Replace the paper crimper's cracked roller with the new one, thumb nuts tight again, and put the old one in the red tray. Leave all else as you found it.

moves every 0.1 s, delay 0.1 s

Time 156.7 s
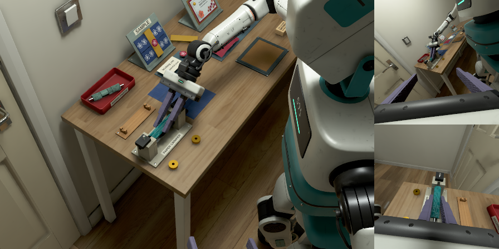C552 R475769456455563436418500558023e565708540 L515727348478537590595530510128e595740291

hold
hold
R500499500
hold
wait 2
R500491500
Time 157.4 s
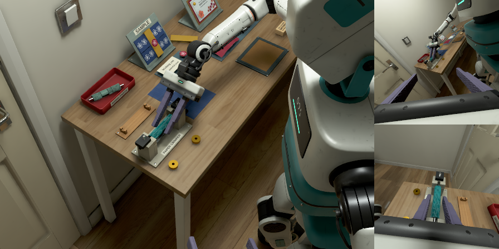C552 R475769456455563436418501558037e565708540 L515727348478537590595530510128e595740291

R500482500500501499503
R500477500500507489500
R500476501501515479505
R497477498503522473500
R495481493503527471500
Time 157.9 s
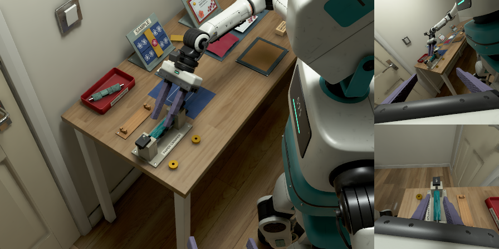C552 R475758456462575446434519573042e559705539 L515727348478537590595530510128e595740291

R490486487504530471500e448504475
R487492482506532472505e439501465
R485495478508534474500
R484496477509535476500
R485499479511536479500
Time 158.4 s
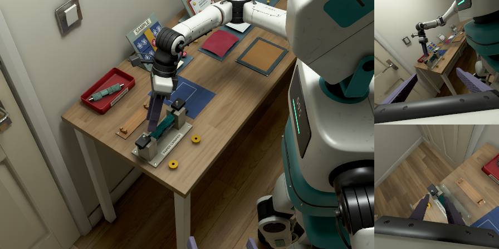C552 R467753446481595474502527596047e528705519 L515727348478537590595530510128e595740291

R487503481512536481504
R491510486512533485500
R496519494512528489500
R499522499508518494500
R500520500503507499460
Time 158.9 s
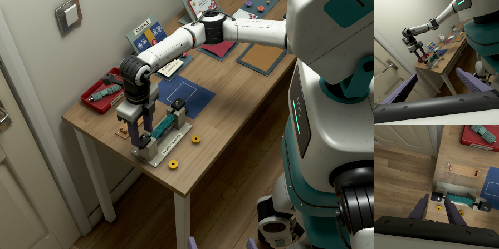C552 R463760440500600500557500582051e513703495 L515727348478537590595530510128e595740291

R500513500500501501460
R500505500500500500460
hold
hold
R500500500499499500490
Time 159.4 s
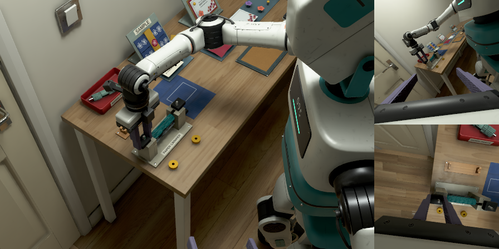C552 R463763440500600501558499581037e513705495 L515727348478537590595530510128e595740291

R500500500499499500490
R500500500500500500490
hold
hold
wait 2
R500494500
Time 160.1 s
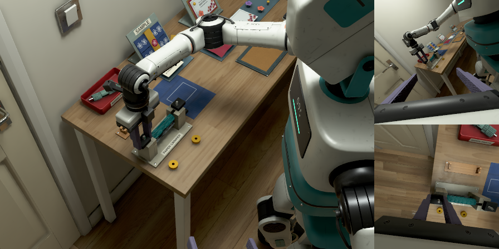C552 R463763440500600500558500582037e513705495 L515727348478537590595530510128e595740291

R500489500
R500490500
R501493500500496500500
R501496499500475500500
R502498498500453500500
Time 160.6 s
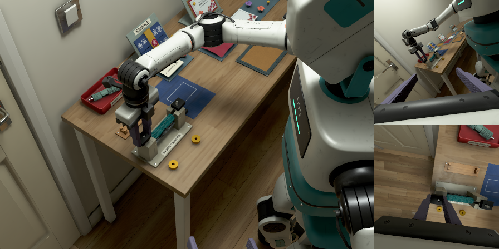C552 R463759440500600500551500586037e513702496 L515727348478537590595530510128e595740291

R503500499500443500500
R504501500500442500500
R504500501500442500500
R503499501500441500500
R503500501500441499500
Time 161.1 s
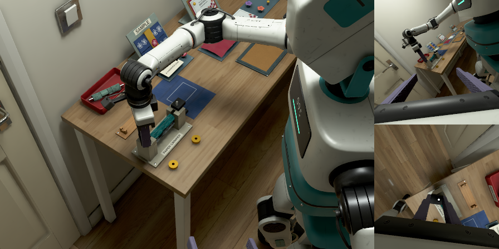C552 R465759440499600500439499580037e513700497 L515727348478537590595530510128e595740291

R503500502500441499500
R502500503500441500500
R501500504500441500500
R500500504500442500500
R500500503500442499500
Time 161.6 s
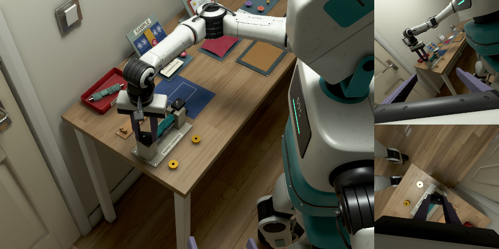C552 R466759441499600500402499480037e514698500 L515727348478537590595530510128e595740291

R499500503500441499500
R498500503500445500500
R499500502500466500500
R500500501500488500500
hold
